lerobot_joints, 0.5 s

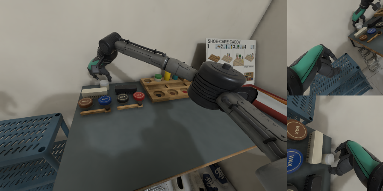R joints 109 15 -84 64 75 -58 -14, 714 13 69, 36 -22 -91, 52 85 0, 36, tips 15 11 125, 15 82 126, 6 43 74, -10 40 66, -21 39 60. L joints 90 112 -49 132 104 -55 19, 433 328 159, 23 -15 -96, -95 16 -25, 14, tips 15 -26 124, 15 -68 125, 6 -43 74, -10 -40 66, -21 -39 60. Torso joints 157. Base. Head -17 22. Camera 196 -27 323, 77 -27 -58, -29 -96 7
{"right_j1.pos": 108.7, "right_j2.pos": 14.7, "right_j3.pos": -84.0, "right_j4.pos": 63.7, "right_j5.pos": 74.6, "right_j6.pos": -57.8, "right_j7.pos": -14.1, "right_grip.pos": 38, "right_thumb_x.pos": 14.9, "right_thumb_y.pos": 11.3, "right_thumb_z.pos": 124.5, "right_index_x.pos": 14.9, "right_index_y.pos": 82.1, "right_index_z.pos": 125.7, "right_middle_x.pos": 6.1, "right_middle_y.pos": 43.3, "right_middle_z.pos": 74.2, "right_ring_x.pos": -9.6, "right_ring_y.pos": 39.8, "right_ring_z.pos": 66.3, "right_little_x.pos": -21.4, "right_little_y.pos": 38.8, "right_little_z.pos": 59.6, "left_j1.pos": 89.7, "left_j2.pos": 111.6, "left_j3.pos": -49.1, "left_j4.pos": 132.3, "left_j5.pos": 103.7, "left_j6.pos": -55.2, "left_j7.pos": 19.2, "left_grip.pos": 15, "left_thumb_x.pos": 15.0, "left_thumb_y.pos": -26.1, "left_thumb_z.pos": 124.3, "left_index_x.pos": 15.2, "left_index_y.pos": -67.8, "left_index_z.pos": 125.4, "left_middle_x.pos": 6.4, "left_middle_y.pos": -43.4, "left_middle_z.pos": 74.3, "left_ring_x.pos": -10.0, "left_ring_y.pos": -40.2, "left_ring_z.pos": 65.9, "left_little_x.pos": -21.2, "left_little_y.pos": -38.9, "left_little_z.pos": 59.6, "t1.pos": 157.4, "forward.pos": 0.0, "left.pos": 0.0, "turn_left.pos": 0.0, "pan.pos": -17.1, "tilt.pos": 22.1}

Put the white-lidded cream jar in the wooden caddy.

{"right_j1.pos": 108.1, "right_j2.pos": 14.0, "right_j3.pos": -84.1, "right_j4.pos": 62.9, "right_j5.pos": 74.1, "right_j6.pos": -57.1, "right_j7.pos": -14.1, "right_grip.pos": 38, "right_thumb_x.pos": 14.9, "right_thumb_y.pos": 10.6, "right_thumb_z.pos": 124.5, "right_index_x.pos": 14.9, "right_index_y.pos": 82.8, "right_index_z.pos": 125.7, "right_middle_x.pos": 6.1, "right_middle_y.pos": 43.2, "right_middle_z.pos": 73.9, "right_ring_x.pos": -9.7, "right_ring_y.pos": 39.9, "right_ring_z.pos": 66.4, "right_little_x.pos": -21.2, "right_little_y.pos": 38.7, "right_little_z.pos": 59.5, "left_j1.pos": 89.7, "left_j2.pos": 111.6, "left_j3.pos": -49.1, "left_j4.pos": 132.3, "left_j5.pos": 103.7, "left_j6.pos": -55.1, "left_j7.pos": 19.2, "left_grip.pos": 15, "left_thumb_x.pos": 15.0, "left_thumb_y.pos": -26.3, "left_thumb_z.pos": 124.2, "left_index_x.pos": 15.2, "left_index_y.pos": -68.0, "left_index_z.pos": 125.2, "left_middle_x.pos": 6.4, "left_middle_y.pos": -43.5, "left_middle_z.pos": 74.5, "left_ring_x.pos": -10.0, "left_ring_y.pos": -40.1, "left_ring_z.pos": 65.9, "left_little_x.pos": -20.9, "left_little_y.pos": -38.9, "left_little_z.pos": 59.6, "t1.pos": 157.5, "forward.pos": 0.0, "left.pos": 0.0, "turn_left.pos": 0.0, "pan.pos": -17.0, "tilt.pos": 22.1}
